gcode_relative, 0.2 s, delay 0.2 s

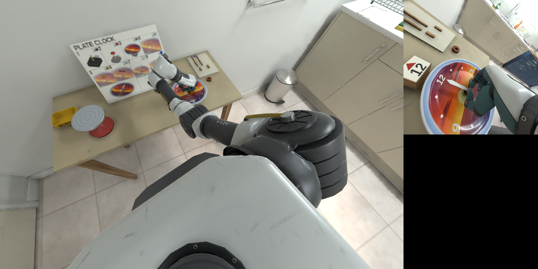R 543 -301 902, 1 -1 -100, -29 -96 0, 4, tips 17 33 106, 18 59 108, 7 45 63, -10 43 56, -22 42 51. Base. Head -35 65. Camera 43 -37 1505, 34 -24 -91, -57 -82 0

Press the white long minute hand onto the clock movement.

G91 G1 X-1.4 Y0.2 Z-2.8 A0.0 B0.0 C0.0 S0.0
